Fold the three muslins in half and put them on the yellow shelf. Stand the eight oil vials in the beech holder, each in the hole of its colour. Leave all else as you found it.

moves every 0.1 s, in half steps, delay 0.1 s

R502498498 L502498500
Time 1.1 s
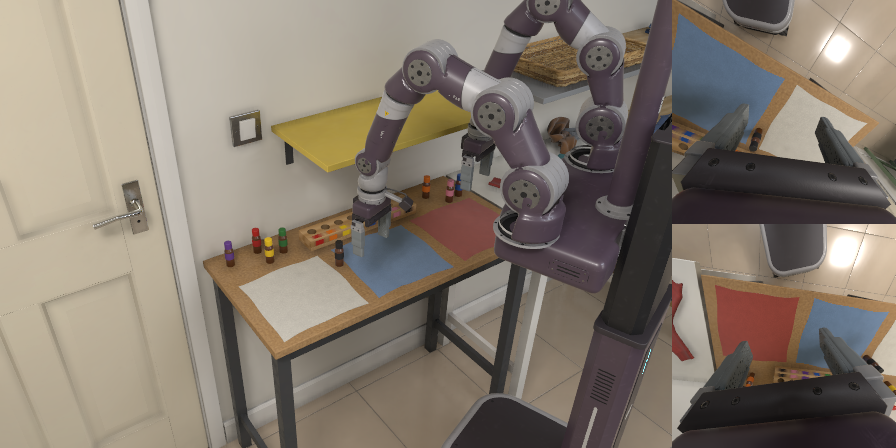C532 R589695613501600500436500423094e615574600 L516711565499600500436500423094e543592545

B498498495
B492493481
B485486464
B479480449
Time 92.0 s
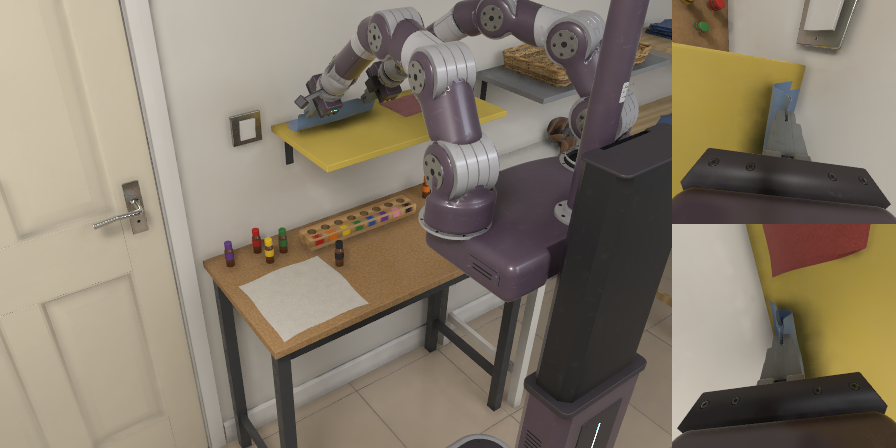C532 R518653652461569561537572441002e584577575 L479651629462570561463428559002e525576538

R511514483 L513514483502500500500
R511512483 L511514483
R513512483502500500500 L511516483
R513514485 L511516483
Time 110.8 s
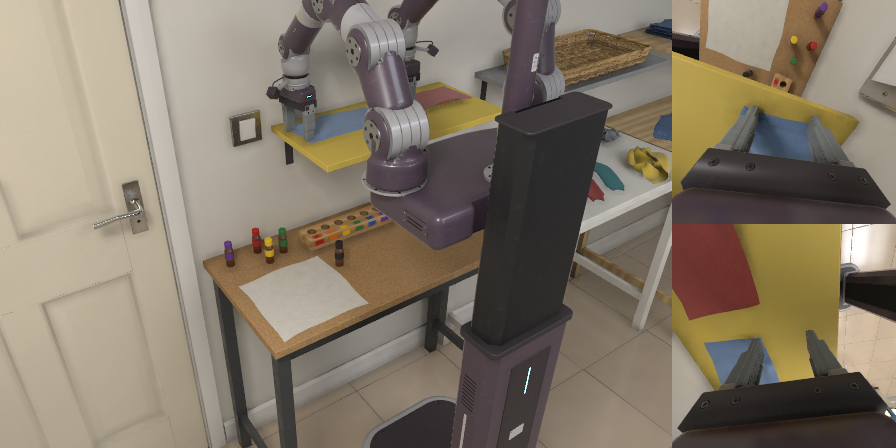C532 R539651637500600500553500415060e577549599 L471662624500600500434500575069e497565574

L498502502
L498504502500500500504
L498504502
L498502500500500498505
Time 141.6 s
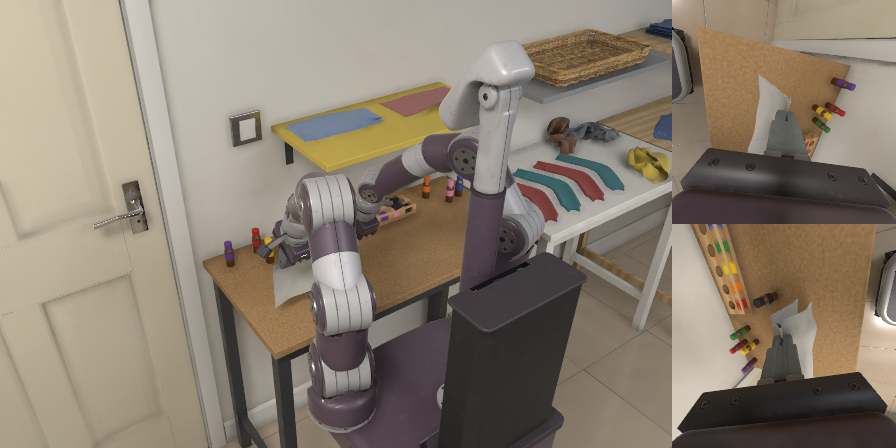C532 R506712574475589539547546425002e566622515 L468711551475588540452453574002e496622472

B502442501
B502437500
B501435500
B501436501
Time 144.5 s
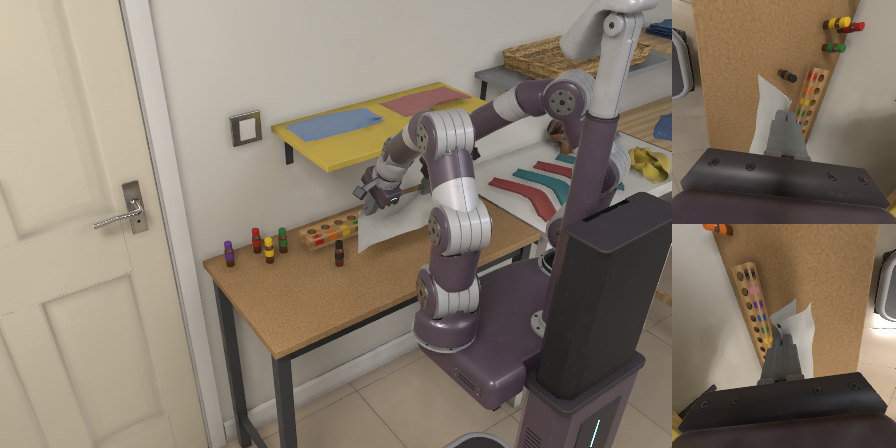C532 R554695606475589539548546425002e614606547 L515694583475588540452453574002e544606502

R500460500e498458502 L500458498e500458502
R500454498e500456500 L500454500e500456500
R502454498e500456500 L500454500e500456500
R502454498e500456500 L502454498e500456500
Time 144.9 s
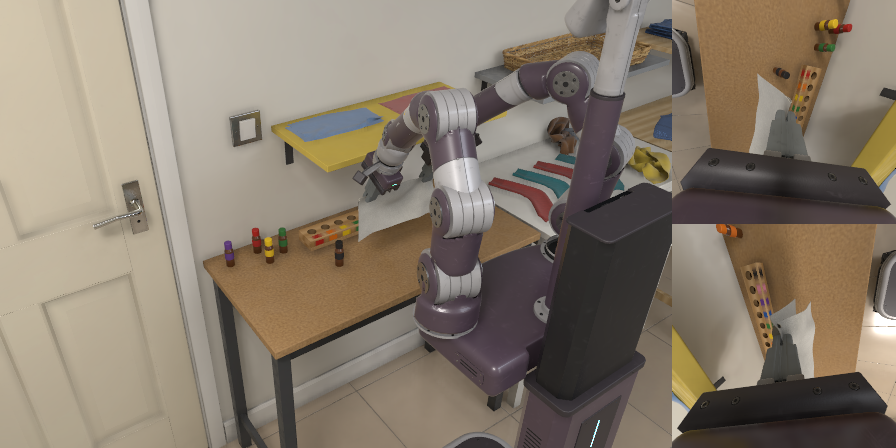C532 R554686606475589539548546425002e614596547 L515684583475588540452453574002e544596502

R500454498e500456500 L502454498e500456500
R500456498e500458500 L500456498e500458500
R500460500e498458502 L500460498e500458502
R502458500e500458502 L500458498e500458502
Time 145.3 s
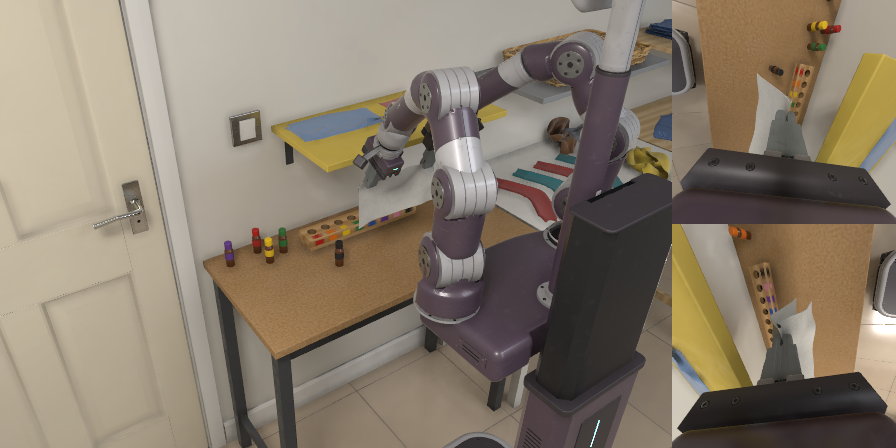C532 R554676606475589539548546425002e614587547 L515675583475588540452453574002e544587502

R502454498e502456500 L500454498e500456500
R502450498e502456498 L502452498e500456498
R500454498e500458500 L502454498e500458500
R500460498e498460502 L500460498e500460502
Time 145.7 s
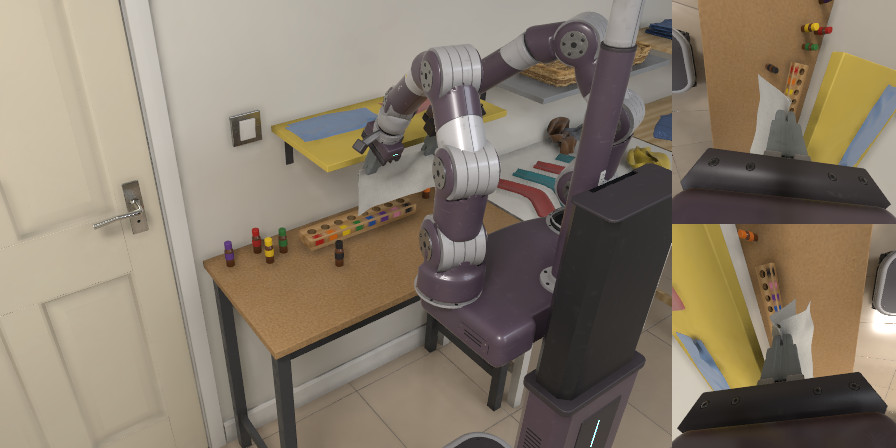C532 R554667606475589539548546425002e614577547 L515665583475588540452453574002e544577502

R500460498e498458502 L500458500e500458502
R500456500e500456500 L500456500e500458500
R502456500e500458500 L502456498e500458500
R502456498e500458500 L502456498e500458500
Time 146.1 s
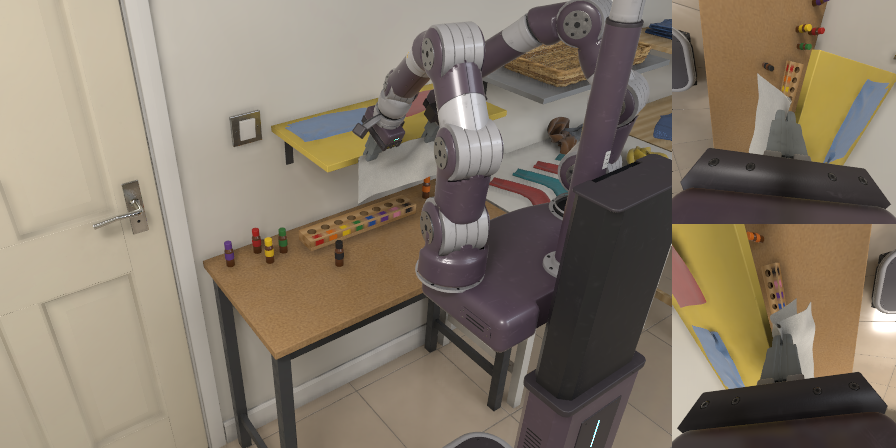C532 R554658606475589539548546425002e614568547 L515656583475588540452453574002e544568502

R502456498e500458500 L502458498e500458500
R500456498e500458500 L500456498e500458500
R500456498e500458500 L500456498e500458500
R500454498e500458500 L500454498e500456500
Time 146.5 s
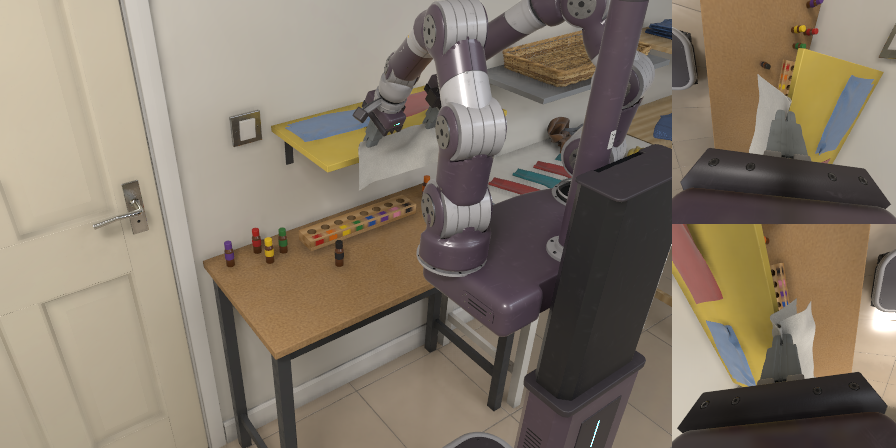C532 R554648606475589539548546425002e614559547 L515647583475588540452453574002e544559502

R502456498e500458500 L502456498e500458500
R502458498e500458500 L502458498e500458500
R502460498e498460502 L500458498e500458502
R500462498e498460502 L500462498e500458504
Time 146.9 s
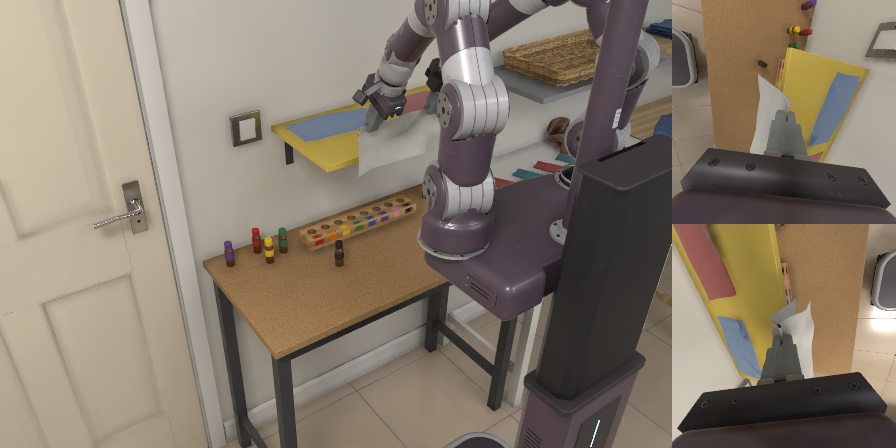C532 R554639606475589539548546425002e614550547 L515638583475588540452453574002e544550503

R500470498e496462504 L502470498e500464506
R500476500e498472502 L502476500e500474502
R502484500e500486500 L500484500e500486500
hold
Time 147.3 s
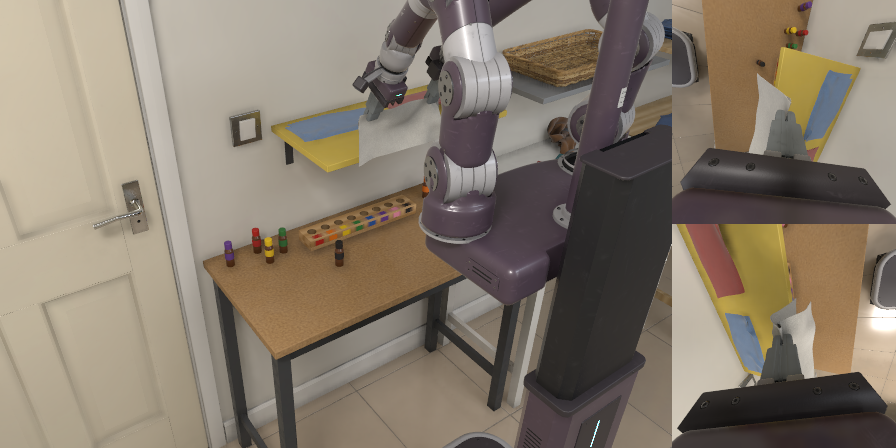C532 R554634606475589539548546425002e614544547 L515632583475588540452453574002e544544503

hold
hold
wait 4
R500498500 L500498500
R496498502 L498496504
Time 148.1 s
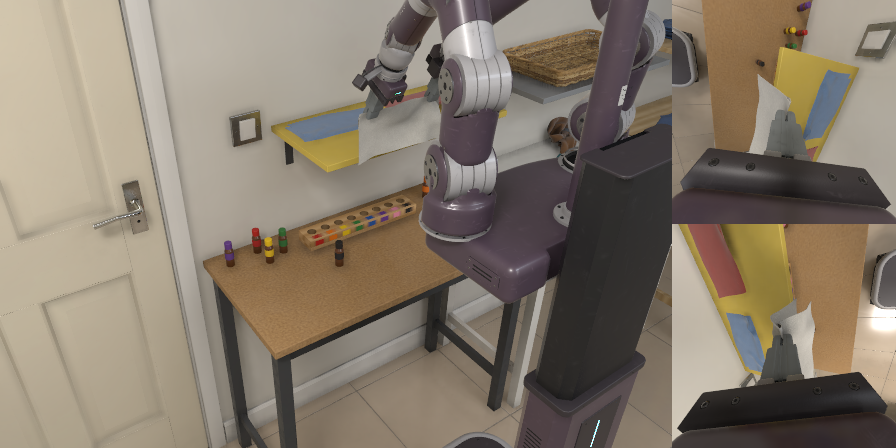C532 R554633606475589539548546425002e614544547 L515632583475588540452453574002e544544503

R492496508502500502500 L492496508502500502500
R487494513504500502500e490498509 L487496513504500502500e495498512
R483496519506500502500e485500513 L483496519504500502500e493498516
R479496525506500504500e483504515 L479496523506500504500e491502518
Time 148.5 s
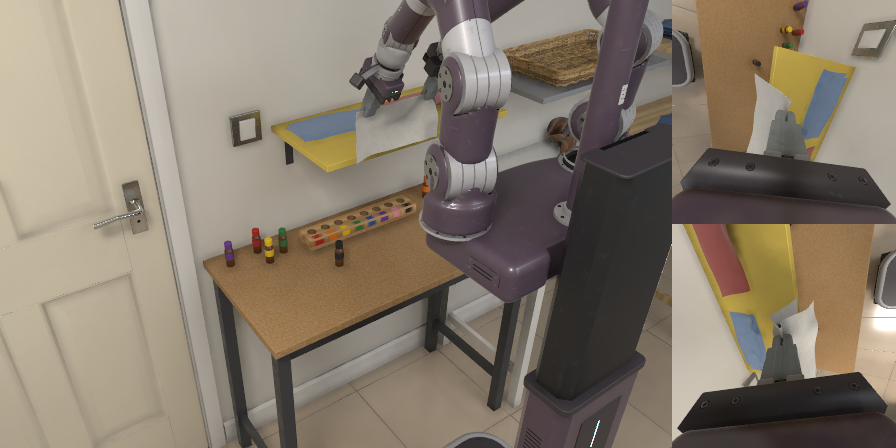C532 R551633609474588541547548426002e611544549 L512631586474587541453451574002e543544506

R474494529506500504500e483508515 L474496529508500504500e491506520
R472492531508500504500e481510517 L470494533508500504500
R470494533508500504500e479510519 L470494533508500504500
R470494535508500504500e479512519 L470494533508500506500
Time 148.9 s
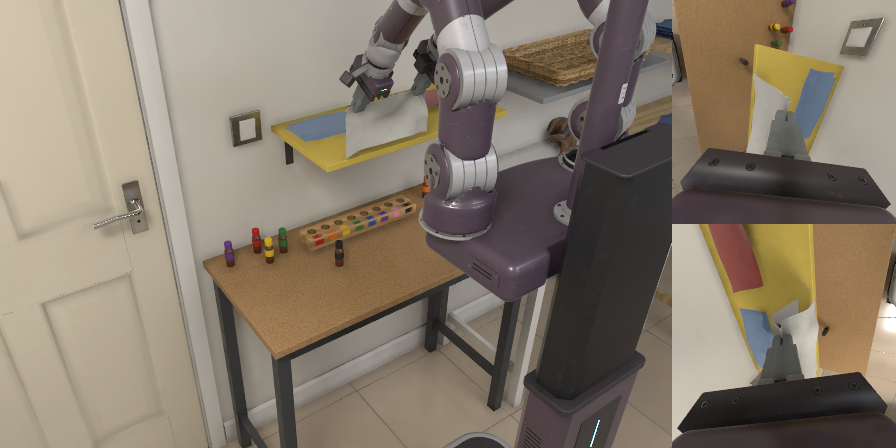C532 R545632617472585544546553428002e607546553 L506631593472585545454447571002e540545511

R472496533508500506500e481512519 L470494533506500506500
R472496533510500507500e481512517 L470496533506500504500
R472494533508500504500 L470494533508500504500
R470494533508500504500 L470496533508500506500
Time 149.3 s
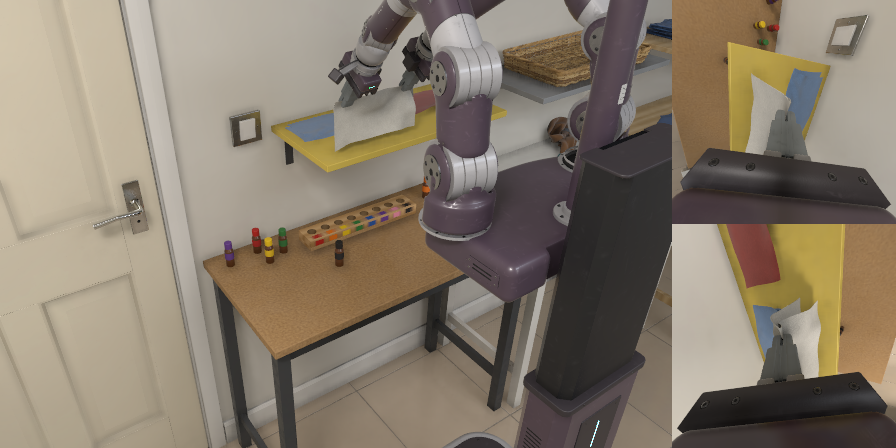C532 R538632624469582548544557431002e602549558 L500631601469582549456442569002e537548516

R470496531508500506500 L472498531508500506500
R472498531508500506500 L472498533508500504500
R472498533508500504500 L470498533508500504500
R472498533508500504500 L470500533508500504500
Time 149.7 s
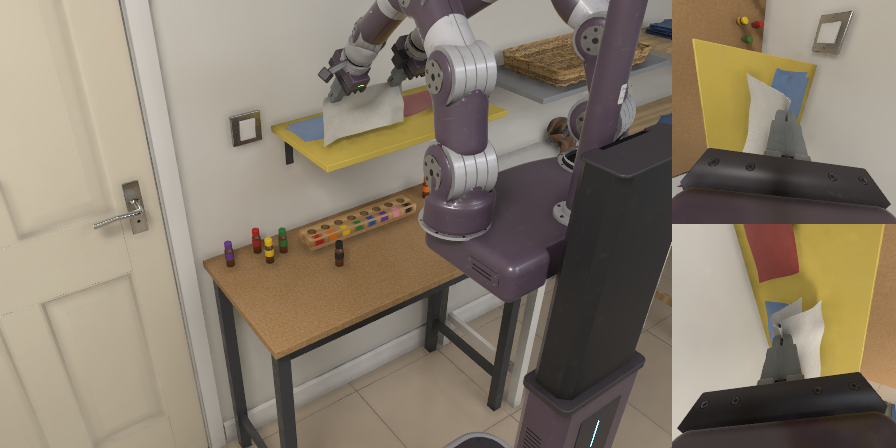C532 R532632632466578552542562434002e597552562 L493631609466578553458438566002e534551522

R472500533508500504500 L472500533508500504500
R472500533508500506500 L472500531508500504500
R474500531508500506500 L474500529508500506500
R479502525508500504500 L479500525
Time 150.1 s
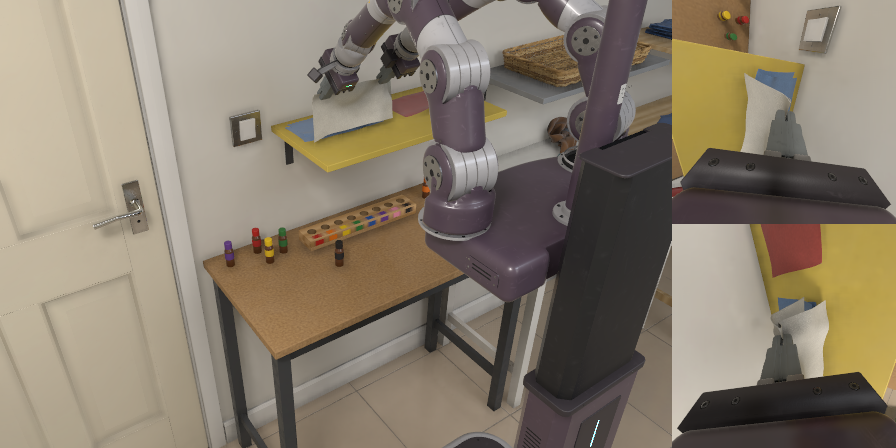C532 R525633639464575556540567437002e593557566 L487632616464574556460433563002e531555527

R483500519 L483500519506500504500
R487500515504500502500 L487500515
R493498510 L491498510
R498498504502500502500 L496498504502500500500
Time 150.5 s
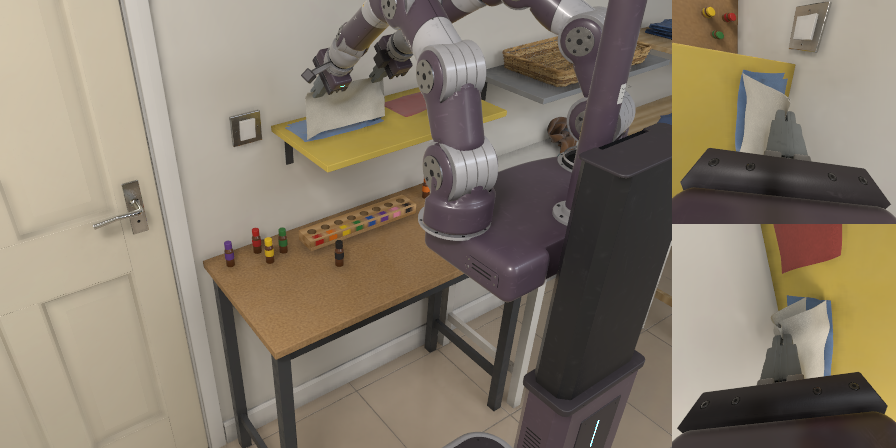C532 R522634643463573558539569439002e590559568 L484632620463573558461431561002e529558530

R500498502
R500498500
L502498498
hold
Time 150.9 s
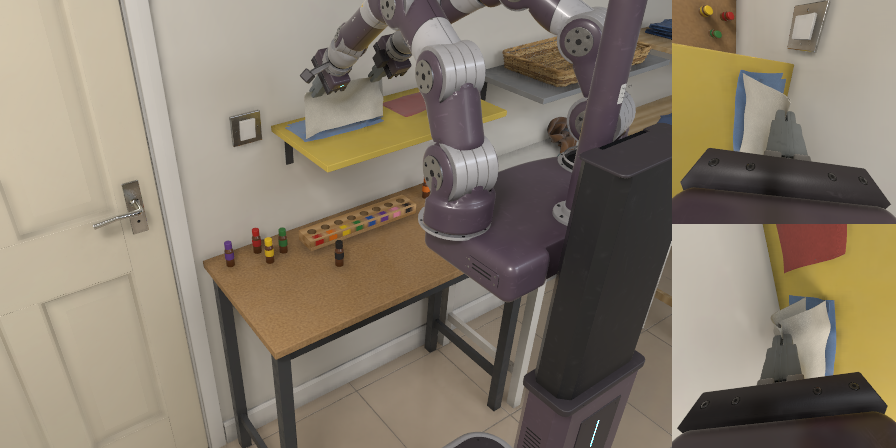C532 R522633644463572558539569439002e590560569 L483632620463572559461431561002e529558530

hold
hold
hold
hold
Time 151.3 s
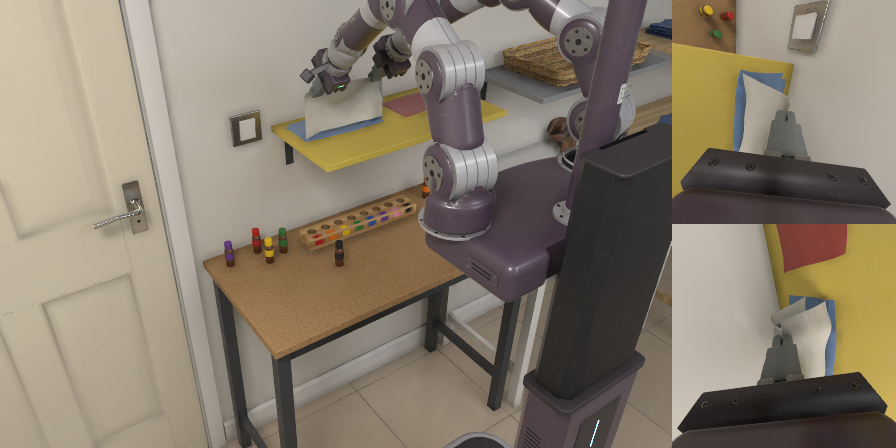C532 R522634644463572558539569439002e590560569 L483632620463572559461431561002e529558530

hold
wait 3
R502496496e500504500 Le500504502
Re502506498 Le502508498
Re502510498 L502496498e502512498
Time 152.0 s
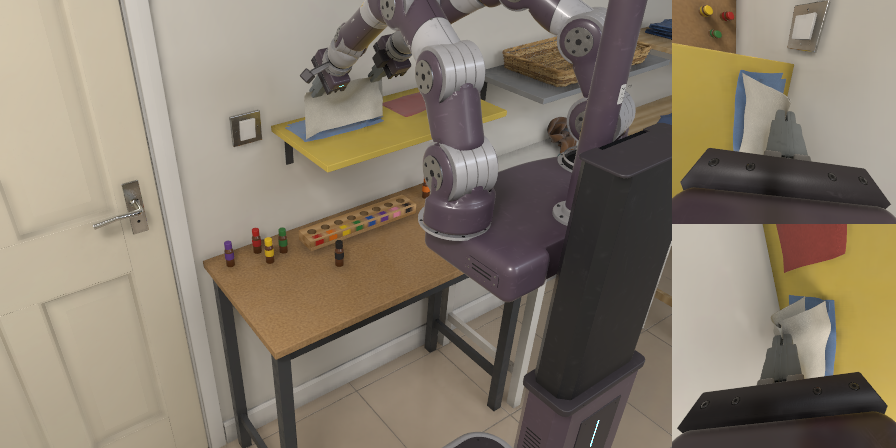C532 R522633644463572558539569439002e590560568 L483632620463572559461431561002e529558530

Re504514498 Le502512496
Re504516496 Le502514496
Re504514496 Le502516496
Re502514498 Le502516496
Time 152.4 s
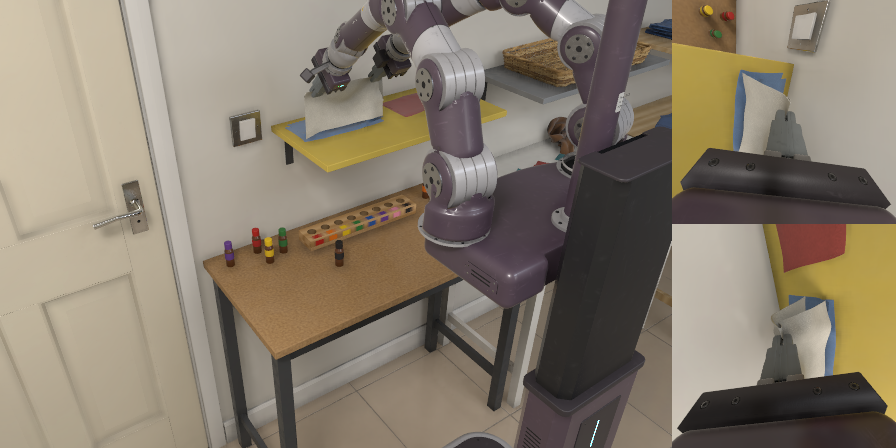C532 R522633644463572558539569439002e591563567 L483632620463572559461431561002e530561528

Re502512498 Le502514496
Re502512498 Le502512498
Re502512498 Le502510498
Re502510498 Le502512498
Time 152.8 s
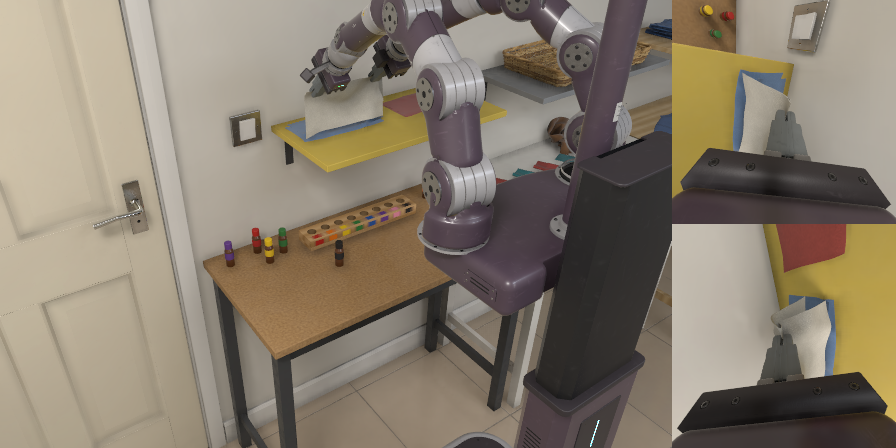C532 R522633644463572558539569439002e592565567 L483632620463572559461431561002e530564527

Re502510498 Le502512498
R502496498e502510498 Le500510500
Re502510498 Le500510500
Re502510498 Le500510500
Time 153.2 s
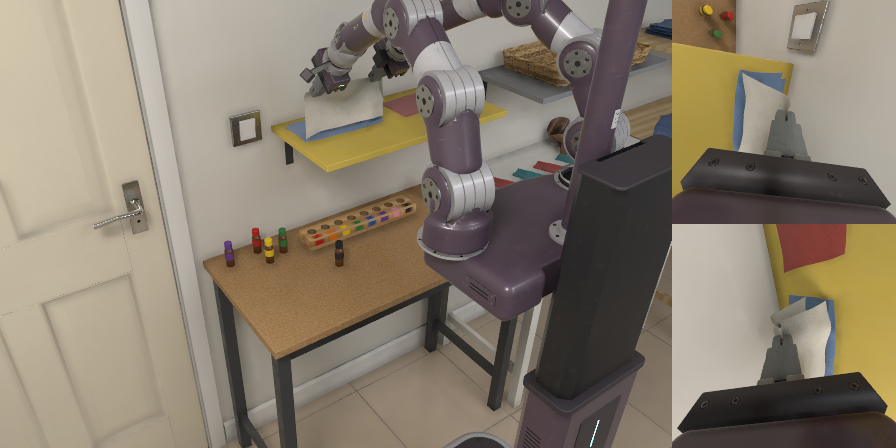C532 R522633644463572558539569439002e593567566 L483632620463572559461431561002e530566527

Re500510500 Le500510500
Re500508500 Le500510500
Re500508500 Le500510500
Re500508500 Le500510500
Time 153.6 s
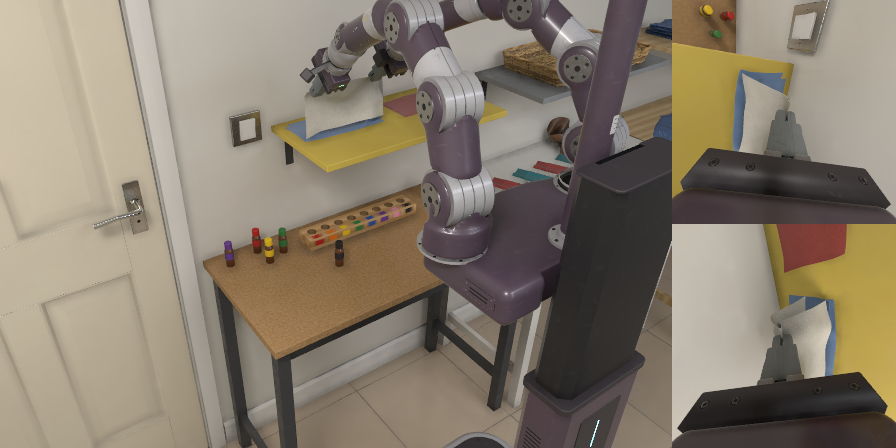C532 R522633644463572558539569439002e593569566 L483632620463572559461431561002e531567526

Re500508500 Le500508500
Re500508500 Le500508500
R502498498e500508500 Le500508500
Re500508500 Le500508500
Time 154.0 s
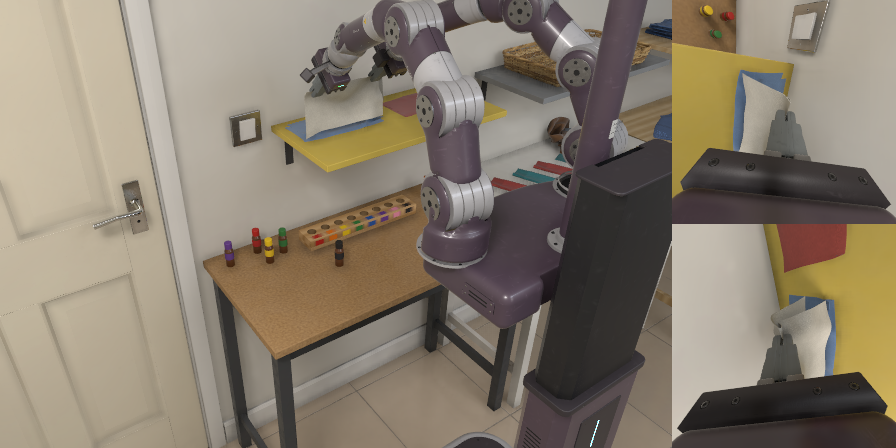C532 R522633644463572558539569439002e594570566 L483632620463572558461431561002e531569526

Re500508500 Le500508500
Re500508500 Le500508500
Re500508500 Le500508500
Re500508500 Le500508500
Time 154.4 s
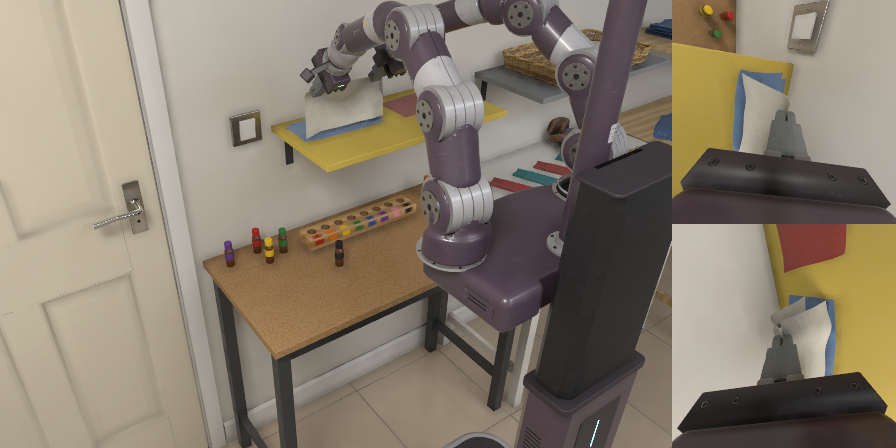C532 R522633644463572558539569439002e594572565 L483632620463572559461431561002e531570525

Re500508500 Le500508500
Re500508500 Le500508500
Re500508500 Le500508500
Re500508500 Le500508500
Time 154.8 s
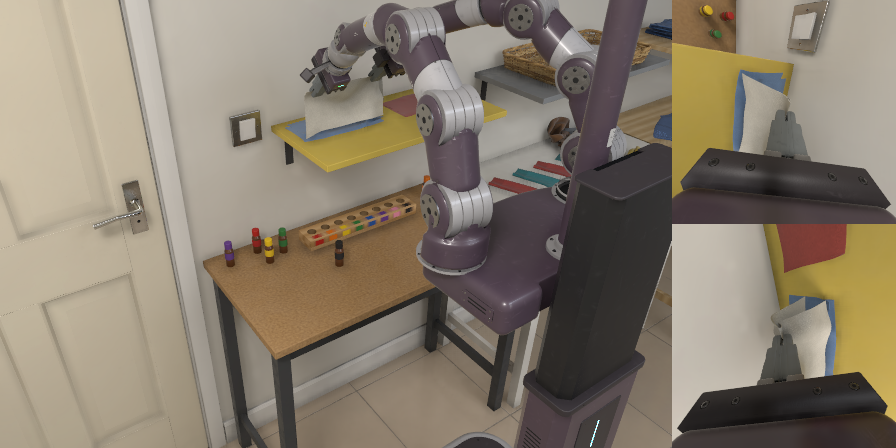C532 R522633644463572558539569439002e594573565 L483632620463572559461431561002e531572525

Re500508500 Le500508500
Re500508500 Le500508500
Re500508500 Le500508502
Re500508500 Le500508502
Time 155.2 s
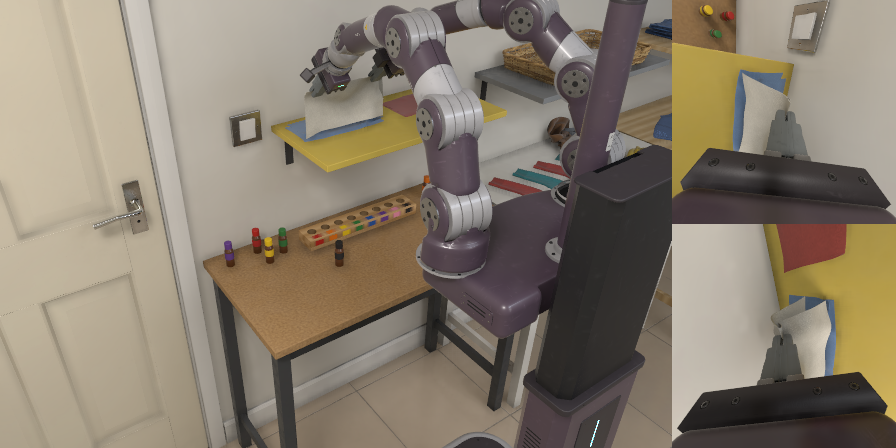C532 R522633644463572558539569439002e594575565 L483632620463572559461431561002e531573524

Re500508500 Le500508502
Re500508500 Le500508500
Re500508500 Le500508500
Re500508500 Le500508500
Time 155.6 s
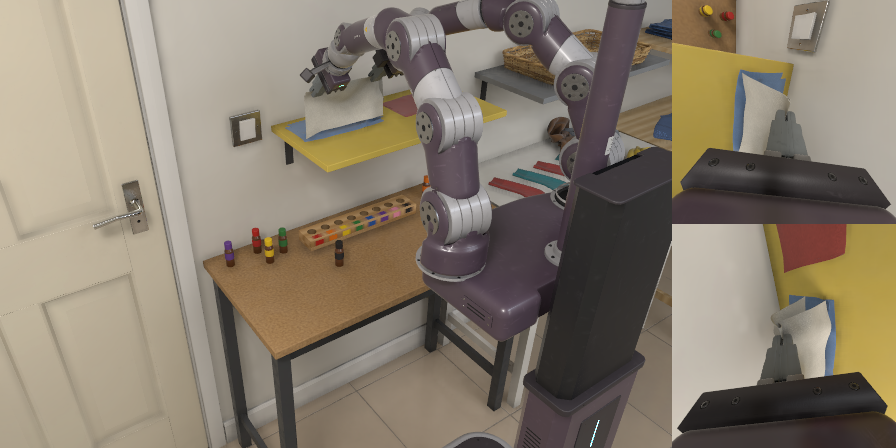C532 R522633644463572558539569439002e595576565 L483632620463572559461431561002e532575524

Re500506500 Le500508502
Re500506500 Le500508502
Re500508500 Le500508502
Re500508500 Le500508502
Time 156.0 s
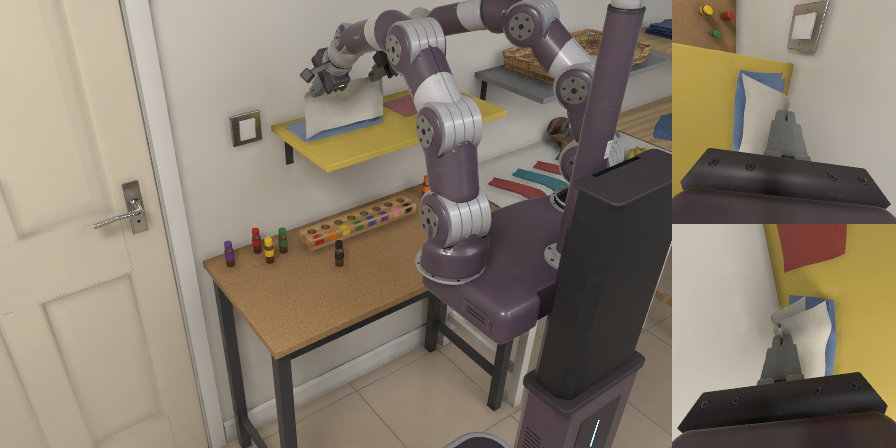C532 R522633644463572558539569439002e595577565 L483632620463572559461431561002e532576524

Re500508500 Le500508502
Re500508500 Le500508502
Re500508500 Le500508502
Re500508500 Le500508502
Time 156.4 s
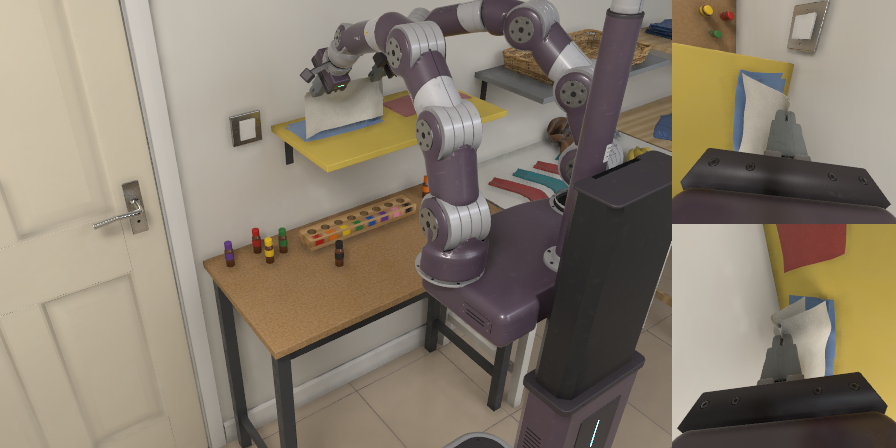C532 R522633644463572558539569439002e595579564 L483632620463572558461431561002e532578524

Re500508500 Le500508502
Re500508500 Le500508502
Re500506500 Le500508502
Re500506500 Le500508502
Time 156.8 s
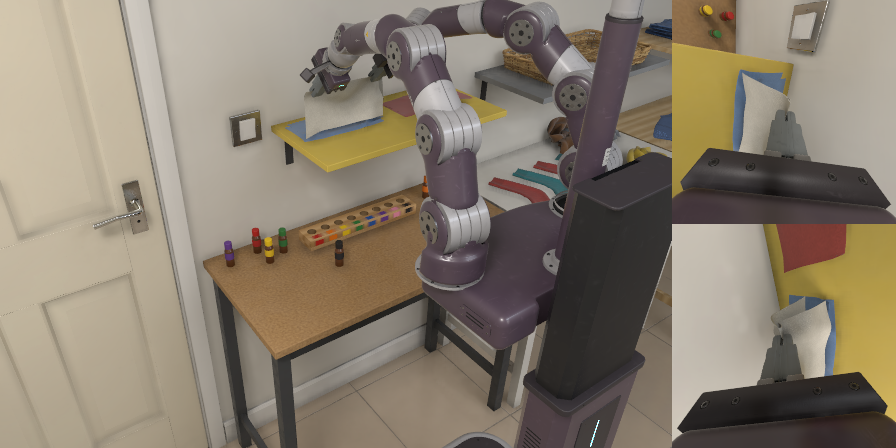C532 R522633644463572558539569439002e595580564 L483632620463572559461431561002e532579523

Re500508500 Le500508502
R502498498e500508500 Le500508502
Re500508500 L500498500e500508502
Re500508500 Le500508502
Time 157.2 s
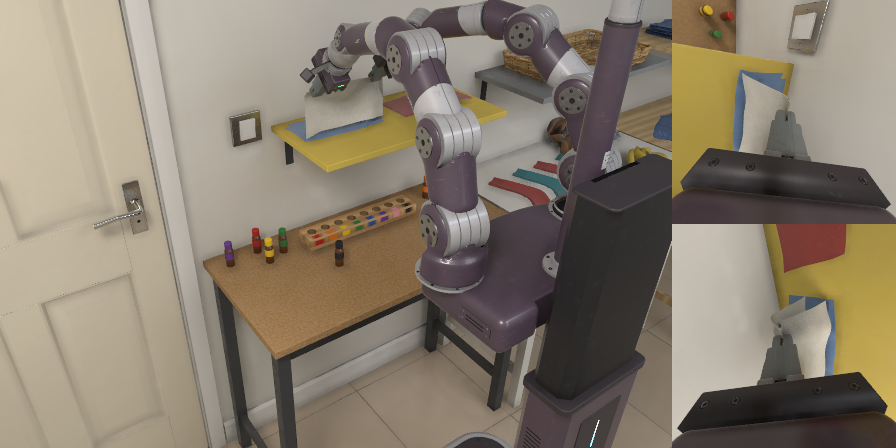C532 R522633644463572558539569439002e595582564 L483632620463572559461431561002e532580523

Re500508500 L502498498e500508500
Re500508500 Le502508500
Re500508500 Le500508500
Re500508500 Le500508500
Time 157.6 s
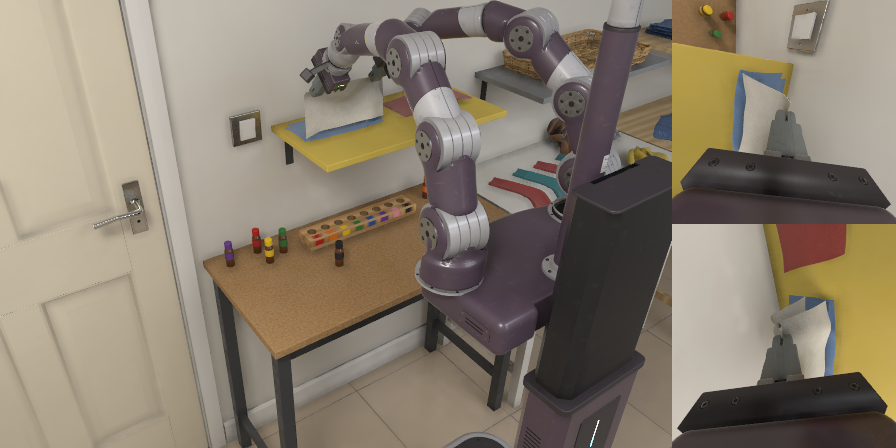C532 R522633644463572558539569439002e595583564 L483632620463572558461431561002e532582523

Re500508500 Le500508500
Re500508500 Le500508500
Re500508500 Le500508500
Re500508500 Le500508500
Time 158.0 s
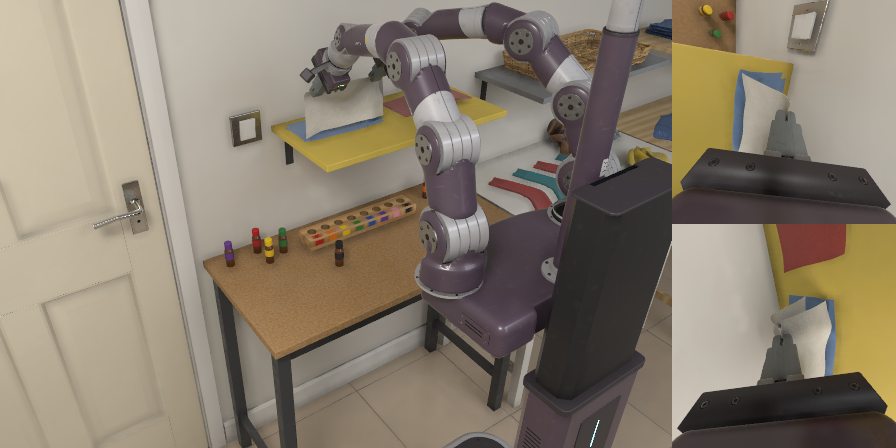C532 R522633644463572558539569439002e596585564 L483632620463572559461431561002e532583523

Re500508500 Le500508502
Re500508500 Le500508502
Re500508500 Le500508502
Re500508500 Le500508500
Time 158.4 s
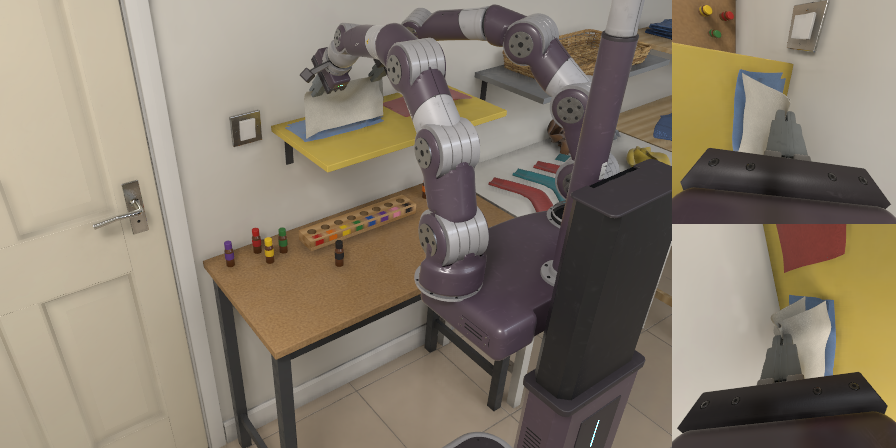C532 R522633644463572558539569439002e596586564 L483632620463572559461431561002e532585523

Re500508500 Le500508500
Re500508500 Le500508500
Re500508500 Le500508502
Re500508500 Le500508502
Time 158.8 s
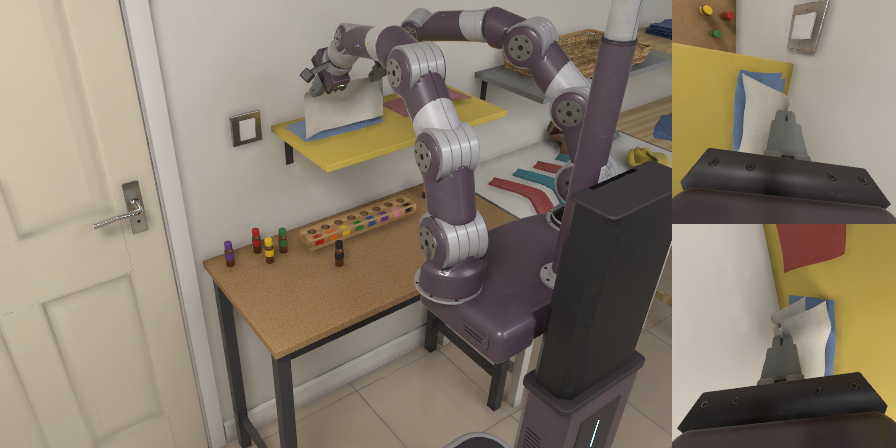C532 R522633644463572558539569439002e596588564 L483632620463572559461431561002e532586523

Re500508500 Le500508502
Re500508500 Le500508500
Re500508500 Le500508500
R502500498e500508500 Le500508502
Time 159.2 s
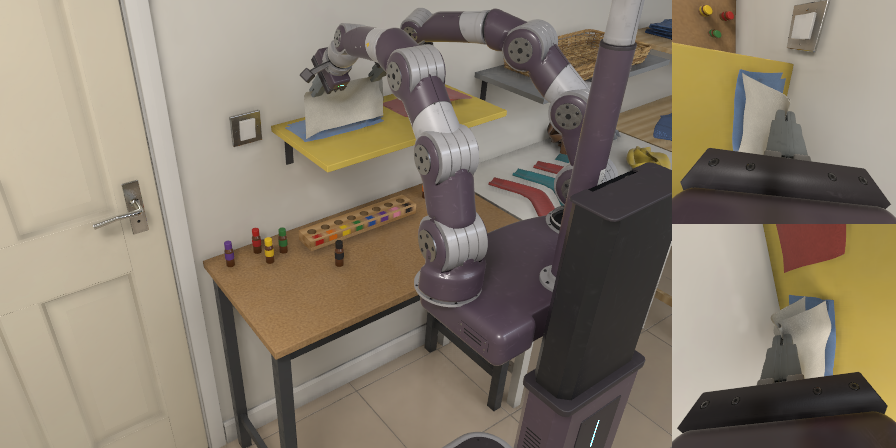C532 R522633644463572558539569439002e596589564 L483632620463572558461431561002e532588523

Re500508500 Le500508502
Re500508500 Le500508502
Re500508500 Le500508502
Re500508500 L502500498e500508502
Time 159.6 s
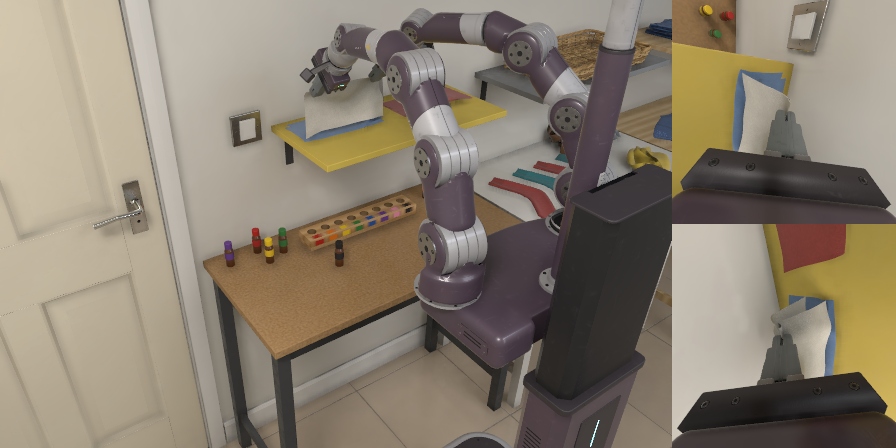C532 R522633644463572558539569439002e596590564 L483632620463572559461431561002e532589523

Re500508500 Le500508502
Re500508500 Le500510502
Re500510500 Le500510502
Re500510500 Le500510502
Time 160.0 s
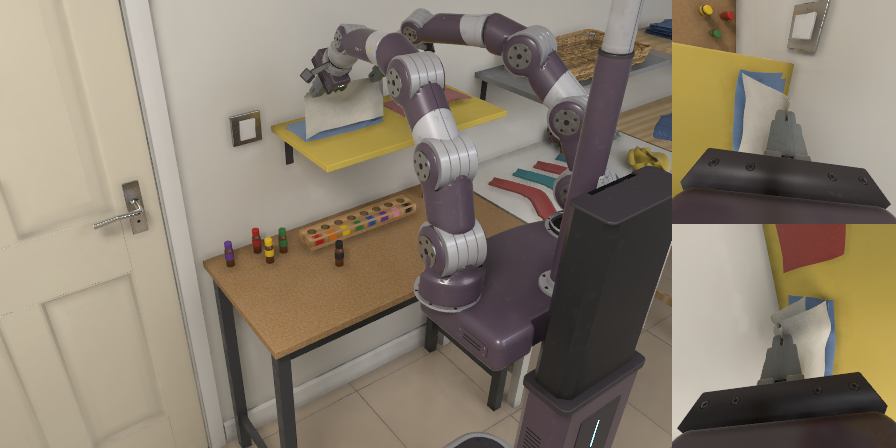C532 R522634644463572558539569439002e596592564 L483632620463572558461431561002e532591523

Re500510500 Le500510502
R502498496e500510500 Le500510502
Re500510500 Le500510502
Re500510500 Le500510502
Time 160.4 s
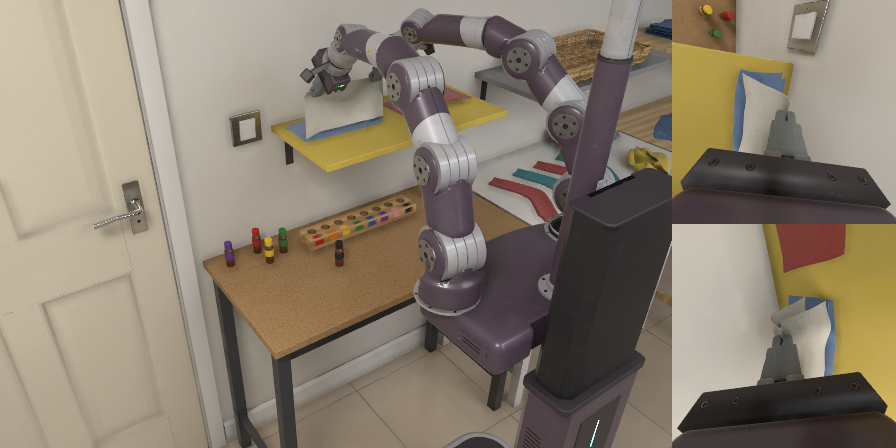C532 R522633644463572558539569439002e596594564 L483632620463572559461431561002e532593523

Re498510502 Le500510502
Re498510502 Le500510502
Re498510502 Le500510502
Re500510502 Le500510502
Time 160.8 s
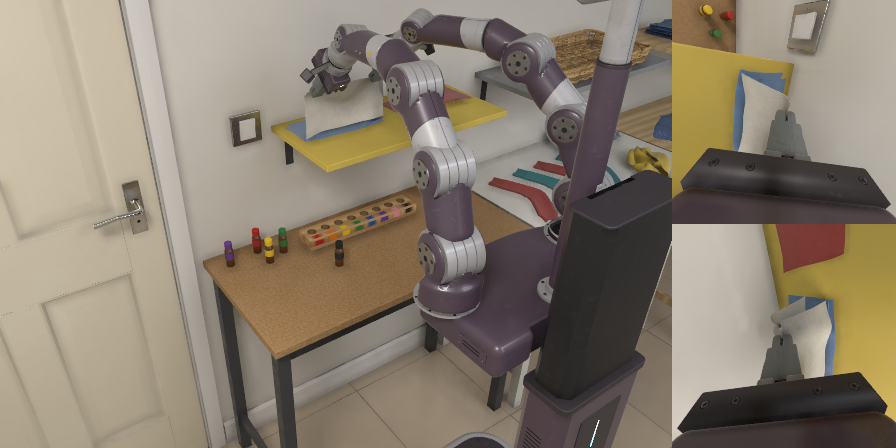C532 R522633644463572558539569439002e596596564 L483632620463572559461431561002e532595523

Re500510502 Le500510502
hold
hold
hold
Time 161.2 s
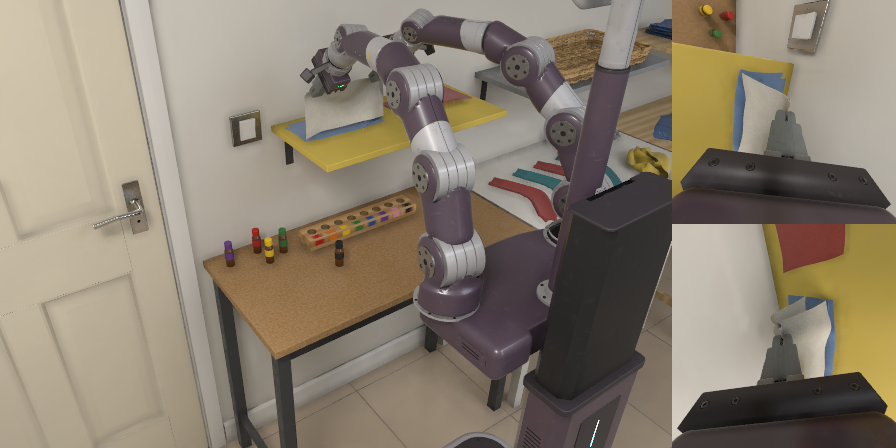C532 R522633644463572558539569439002e596597564 L483632620463572559461431561002e532596523

R502500498 L502500496
R504502496 L502502496
R504504494 L504504494
R507504490 L507506490
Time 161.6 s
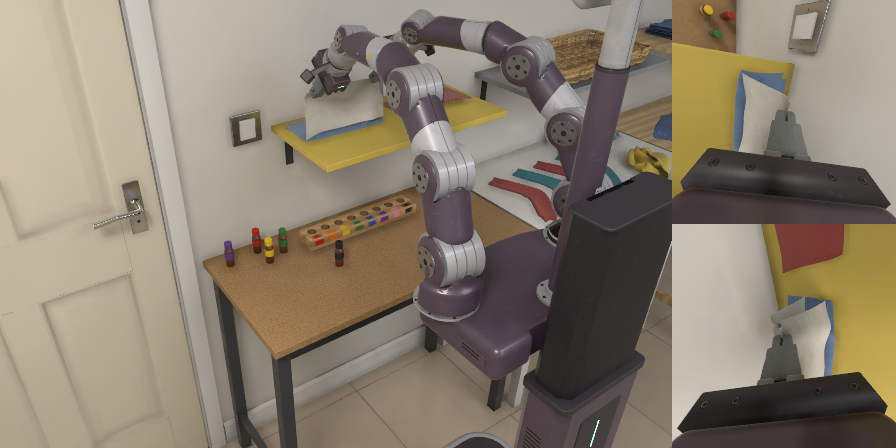C532 R522634643463572558539569439002e596597564 L484633620463572558461431561002e532596522

R509508488 L509506486
R511510487 L509508484
R511510485 L511512485
R513512483 L513512483
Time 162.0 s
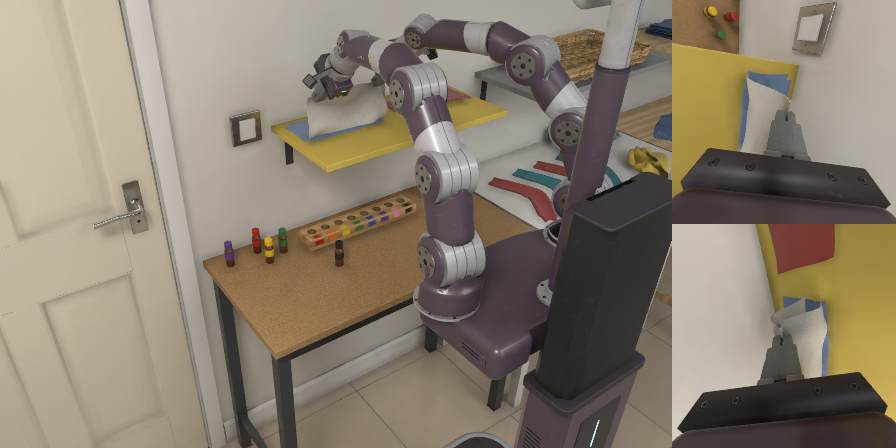C532 R524636641463572559538569439002e598595561 L485635617463572559461430561002e534594519

R513512481 L513512481
R513510481 L513510481
R513510481 L513510481
R513510481 L513510481
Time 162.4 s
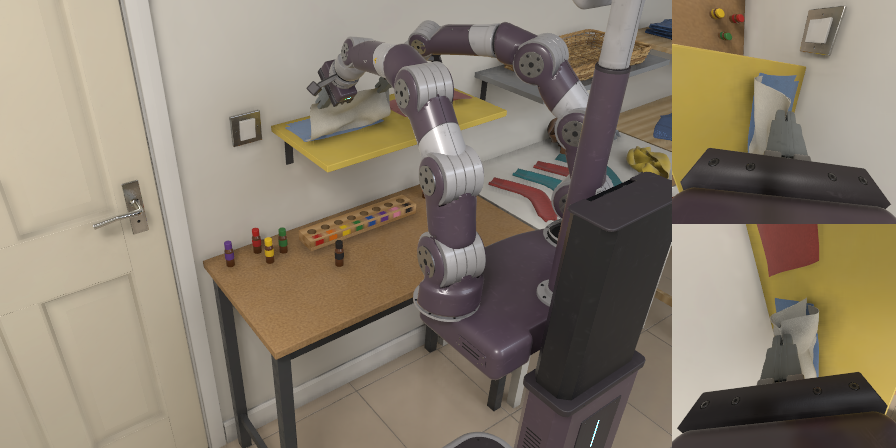C532 R526639637463572559538570439002e601594558 L488638613463572559461430560002e536593516

R513512481 L513510481
R511512481 L513510483
R511512483 L513512483
R513512485 L511514483
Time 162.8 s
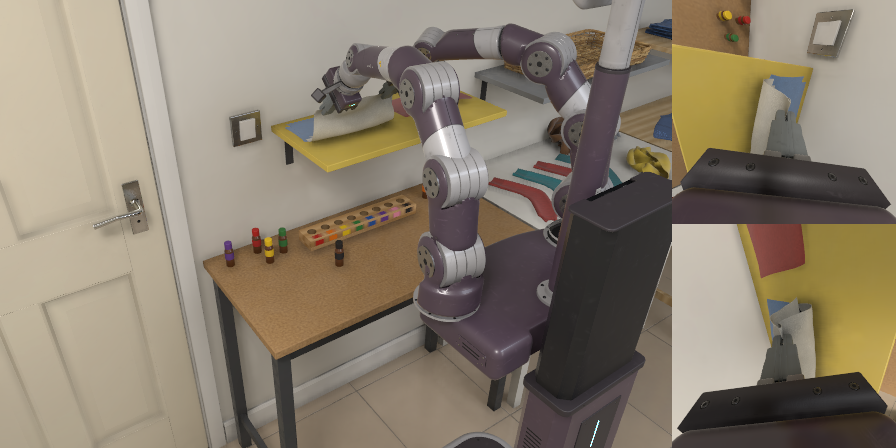C532 R529642633463572559539569439002e604593555 L490641610463572559461430561002e537592512

R513514485 L511514483500500502500
R511516483502500500500 L511514485
R511514485 L511514485
R511514485 L511516485
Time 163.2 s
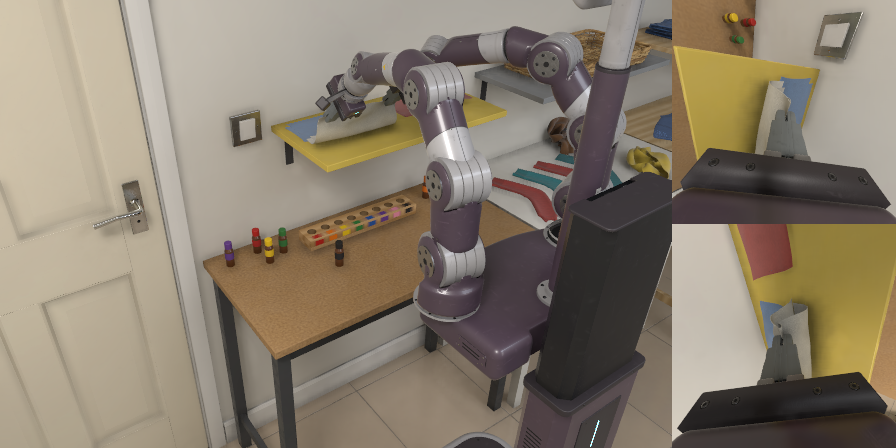C532 R531646630463571559539570440002e606592553 L492644607462572559462430561002e539591509

R509516484 L511516485502500500500
R511516483 L511516485
R511516485500500502500 L511514483
R511514485502500502500 L511514483
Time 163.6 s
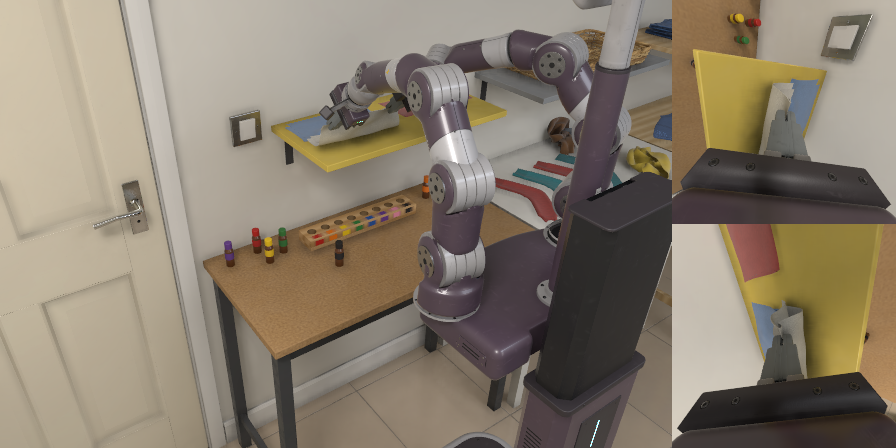C532 R533649627462571559538570440002e608592551 L494648603462571559462430560002e540591506

R511516485 L511514485
R511512485 L511514485
R511514485 L511514483502500502500
R511512483 L511514483e505494486
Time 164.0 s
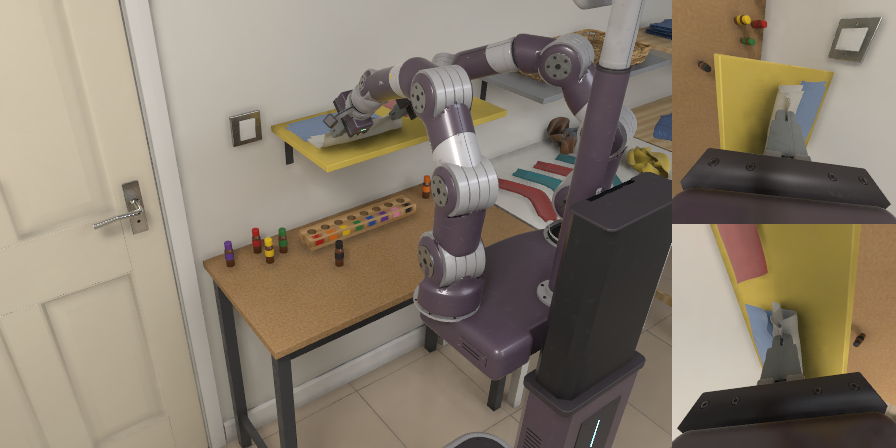C532 R535653624462571560538571441002e610592549 L496652600462570560462429559002e541591504

R513514483 L511512483e505492488
R511514483 L511514483e505494490
R511516483502500500500 L513514483e505498488
R511512483 L513512485e505496490
